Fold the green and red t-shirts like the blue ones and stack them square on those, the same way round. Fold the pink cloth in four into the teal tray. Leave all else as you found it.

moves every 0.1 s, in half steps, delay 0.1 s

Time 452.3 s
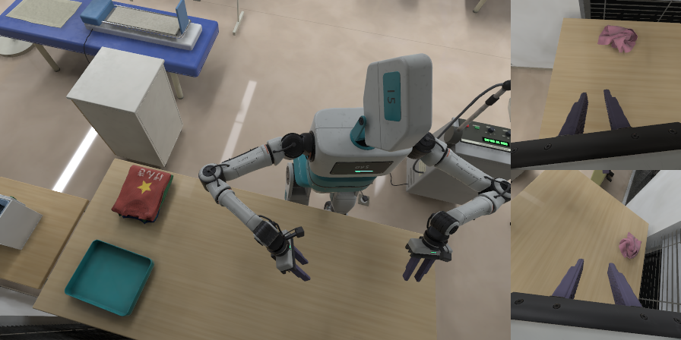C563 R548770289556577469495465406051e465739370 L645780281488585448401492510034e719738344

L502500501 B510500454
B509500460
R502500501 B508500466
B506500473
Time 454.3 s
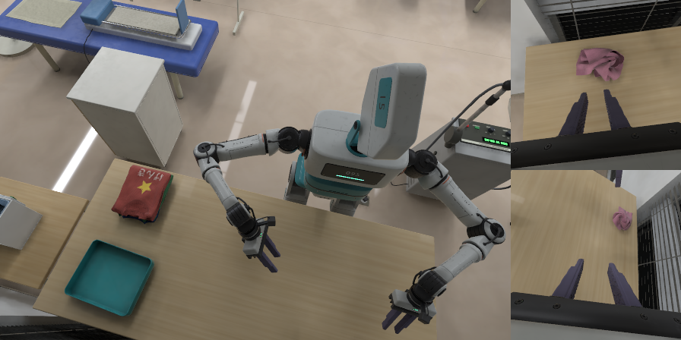C563 R527770295549577459478466409051e460739387 L630796240480586453404492527034e703744318

L512544434500500500497
L508544439500500500497
L504544444
L500542449
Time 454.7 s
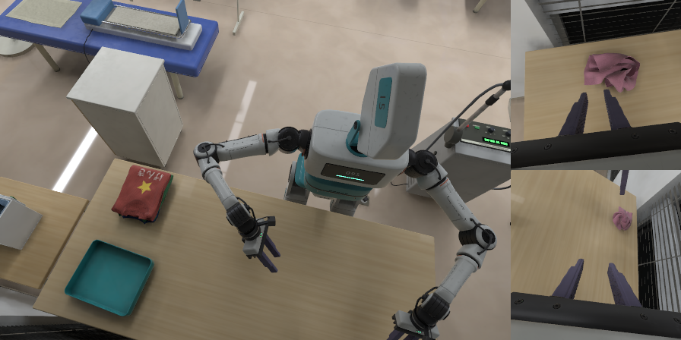C563 R527770295549577459478466409051e460739387 L633806226479586454404492528031e695748313

L495542451
L494542455
L494542459
L495540464
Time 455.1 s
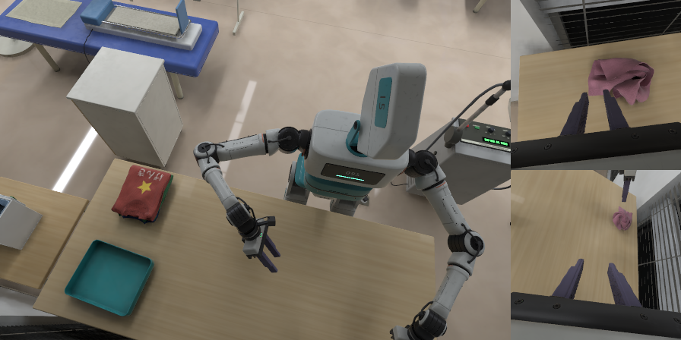C563 R526770295549577459478466409051e460739387 L632816216479586454404492528031e686752309

L495536468
L495530474
L496522483
L499510491
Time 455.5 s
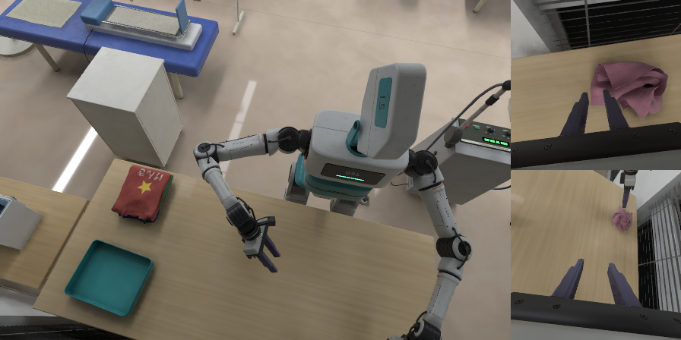C563 R527770295549577459478466409051e460739387 L631823210479586454404492528031e678754307

L501502498501498498500
L500500500
hold
hold
